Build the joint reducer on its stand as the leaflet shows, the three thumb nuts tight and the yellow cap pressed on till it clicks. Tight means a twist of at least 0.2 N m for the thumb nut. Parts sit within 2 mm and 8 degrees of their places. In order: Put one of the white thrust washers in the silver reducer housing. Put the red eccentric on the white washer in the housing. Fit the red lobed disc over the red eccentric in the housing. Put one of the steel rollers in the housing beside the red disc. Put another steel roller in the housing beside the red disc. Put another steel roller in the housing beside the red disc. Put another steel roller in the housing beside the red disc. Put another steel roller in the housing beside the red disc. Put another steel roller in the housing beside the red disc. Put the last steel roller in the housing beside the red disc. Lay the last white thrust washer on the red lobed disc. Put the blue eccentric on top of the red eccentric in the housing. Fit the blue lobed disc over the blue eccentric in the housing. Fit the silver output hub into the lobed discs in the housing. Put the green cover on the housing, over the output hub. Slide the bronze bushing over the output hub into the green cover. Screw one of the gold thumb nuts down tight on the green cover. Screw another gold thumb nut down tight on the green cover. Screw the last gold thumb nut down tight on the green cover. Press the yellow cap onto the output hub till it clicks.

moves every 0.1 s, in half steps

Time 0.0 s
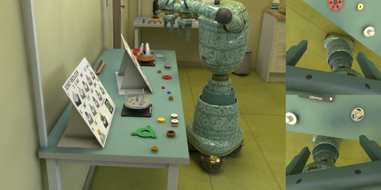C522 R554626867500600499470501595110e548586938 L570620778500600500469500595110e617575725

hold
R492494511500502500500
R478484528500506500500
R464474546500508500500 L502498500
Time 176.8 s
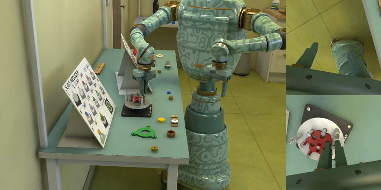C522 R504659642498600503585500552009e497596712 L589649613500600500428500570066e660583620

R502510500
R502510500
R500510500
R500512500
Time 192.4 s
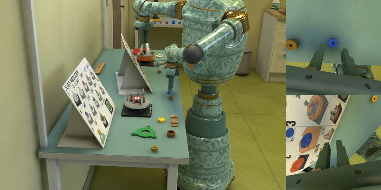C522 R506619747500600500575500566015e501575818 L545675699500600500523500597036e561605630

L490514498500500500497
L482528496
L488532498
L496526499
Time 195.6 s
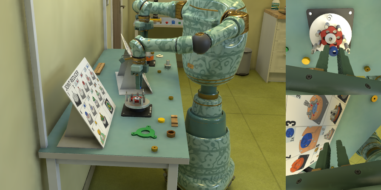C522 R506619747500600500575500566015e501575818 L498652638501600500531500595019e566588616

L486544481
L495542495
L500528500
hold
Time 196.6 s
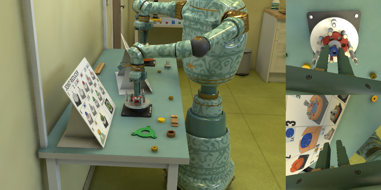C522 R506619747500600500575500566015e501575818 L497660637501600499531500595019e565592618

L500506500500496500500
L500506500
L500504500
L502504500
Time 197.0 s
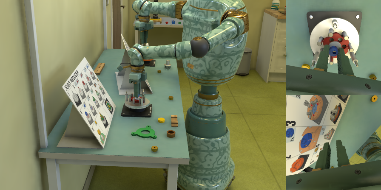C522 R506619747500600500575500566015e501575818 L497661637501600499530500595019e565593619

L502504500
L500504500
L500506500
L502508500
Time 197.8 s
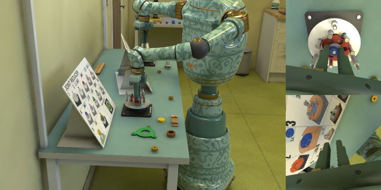C522 R506619747500600500575500566015e501575818 L497664637501600499530500595019e565595619

hold
L502502500500498500510
L502502500500498500506
hold
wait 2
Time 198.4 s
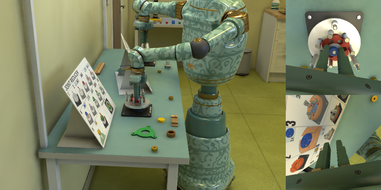C522 R506619747500600500575500566015e501575818 L497664637500600499529500596019e565595619

hold
hold
hold
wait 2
L503476496
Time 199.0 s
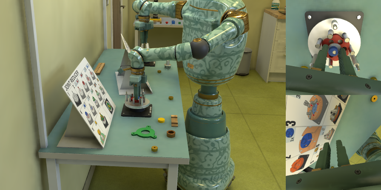C522 R506619747500600500575500566015e501575818 L497664637501600499529500596025e565595619

L510450492
L532422474
L558412455
L583424436
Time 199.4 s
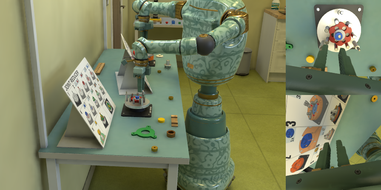C522 R506619747500600500575500566015e501575818 L503650632500600499529501596025e572587610

L600442425500500500500
L605458420
L604464422
L592470429
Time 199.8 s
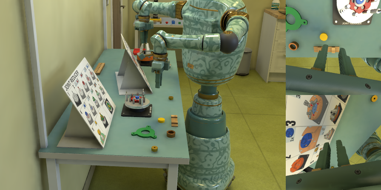C522 R506619747500600500575500566015e501575818 L524640616499600499529501596025e594581596

L575474442502500498500
L553482460
L536488475
L517494487
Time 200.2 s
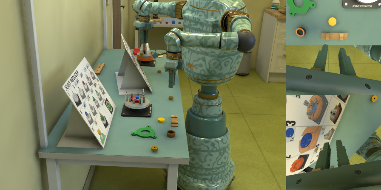C522 R506619747500600500575500566015e501575818 L536636607499600500529500596025e607579593

hold
hold
hold
B500501497
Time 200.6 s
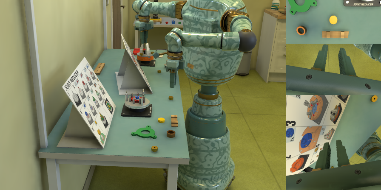C522 R506619747500600500575500566015e501575818 L537636606500600500529500596025e608579592

B501504489
B502508477
B503512464
B504515453
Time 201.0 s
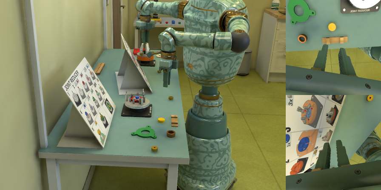C522 R509619751500600500580500560015e507575822 L528636608500600500536500593025e600579590

B505518443
B506521435
B507524429
B507525424
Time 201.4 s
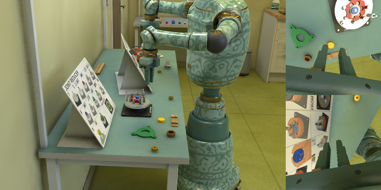C522 R516619761500600500591500543015e527575830 L507636617500600500554500584025e575579584

B507526421
B508525422
B508525424
B507524428
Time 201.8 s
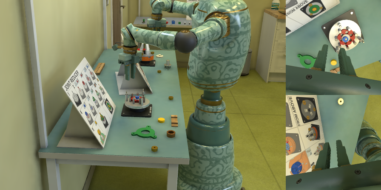C522 R527619769500600500598500521015e554575834 L485636631500600500572500570025e544579584

B506522434
B505519442
B504516452
B503512462
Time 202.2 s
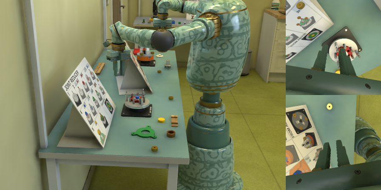C522 R536619774500600500600500505015e574575833 L472636644500600500582500557025e521579589

B502508475
B501504488
hold
L502500500
hold
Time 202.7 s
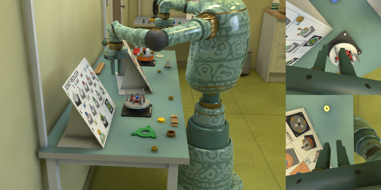C522 R538619775500600500600500501015e580575832 L470636647500600500584500554025e515579591

hold
L494506509500482500540
L488516518500460500540
L479528532500434500538
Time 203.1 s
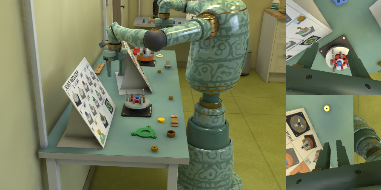C522 R537619774500600500600500502015e580575832 L468639650500600500571500570065e514579593

L471536541500412500500
L468540546500400500500
L465542548500396500500
L467542548500396500500
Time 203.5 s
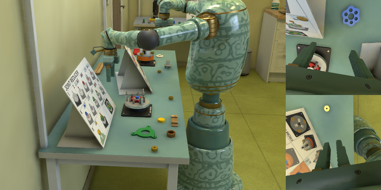C522 R537619774500600500600500502015e579575832 L461648659501600500506500600075e507581603

L465544550500394500500
L465542550502394500500
L467544548502396502500
L467550548500396502500
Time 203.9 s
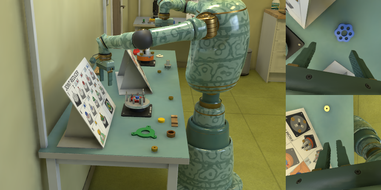C522 R537619774500600500600500502015e579575832 L454657670500600500434500575075e502584616

L468558546500400500500
L474568537500418500500
L480570526500442502500
L491558514502468502500
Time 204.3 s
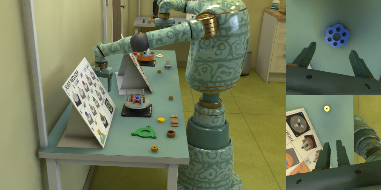C522 R537619775500600500600500502015e579575832 L448671677501600499405501531075e500591631

L497540505502488502500
L500520502
L500506500
hold
L500498500500500500500
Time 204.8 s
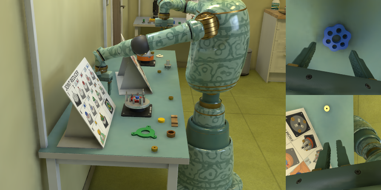C522 R537619775500600500600500502015e579575832 L448675677500600500404500529075e500595634

hold
hold
L500514502
L499528504
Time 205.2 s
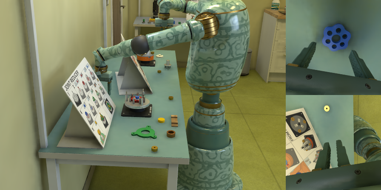C522 R537619774500600500600500502015e580575832 L448676677500600500404500529075e500595635

L499530504
L500522502
L502512500
L502504498
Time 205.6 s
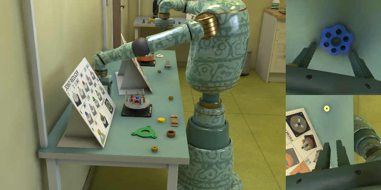C522 R537619775500600500600500502015e579575832 L448681678500600500404500529075e501598637

hold
hold
L500498500500500500460
L500498500500500500460
